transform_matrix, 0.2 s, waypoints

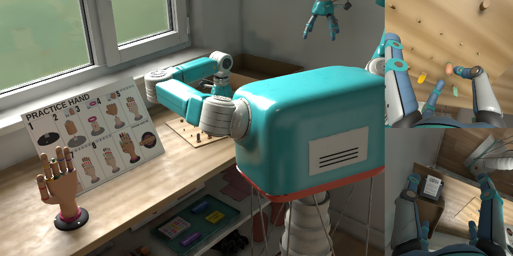R 438 -324 328, 0 0 -100, 0 100 0, 126, tips 0 -73 123, 72 0 123, 0 72 123, -72 0 123. L 472 87 65, 0 0 -100, 99 -16 0, 28, tips 0 21 123, 96 0 108, 0 -21 123, -96 0 109. Base. Camera -936 692 797, 84 -28 -46, -35 -93 -7
right matrix: -1.000 0.000 -0.001 0.438 0.000 1.000 0.001 -0.324 0.001 0.001 -1.000 0.328; gripper: 0.126; thumb: 0.000 -0.073 0.123; index: 0.072 0.000 0.123; middle: 0.000 0.072 0.123; ring: -0.072 0.000 0.123
left matrix: 0.160 0.987 -0.002 0.472 0.987 -0.160 0.005 0.087 0.004 -0.003 -1.000 0.065; gripper: 0.028; thumb: 0.000 0.021 0.123; index: 0.096 0.000 0.108; middle: 0.000 -0.021 0.123; ring: -0.096 0.000 0.109
base: 0.000 0.000 0.000

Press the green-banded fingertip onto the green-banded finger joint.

right matrix: -1.000 0.000 -0.001 0.438 0.000 1.000 0.000 -0.324 0.001 0.000 -1.000 0.328
left matrix: 0.160 0.987 -0.003 0.472 0.987 -0.160 0.005 0.086 0.004 -0.004 -1.000 0.047; thumb: 0.000 0.020 0.123; index: 0.096 0.000 0.109
